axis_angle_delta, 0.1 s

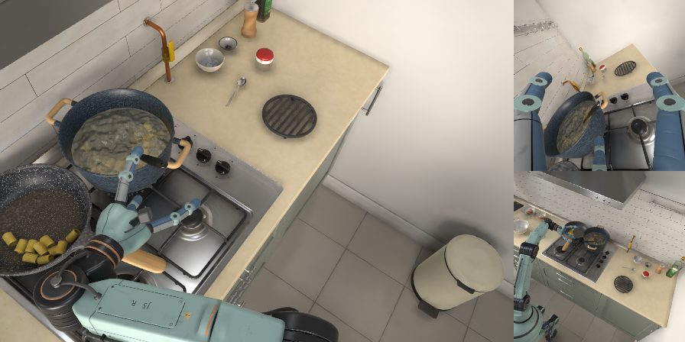R 600 -38 1207, 20 -96 -21, -48 9 -87, 142, tips 0 -82 146, 71 41 147, -71 41 147. Camera 280 206 1880, 23 -49 -84, -82 -56 10

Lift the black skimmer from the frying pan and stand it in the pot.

done
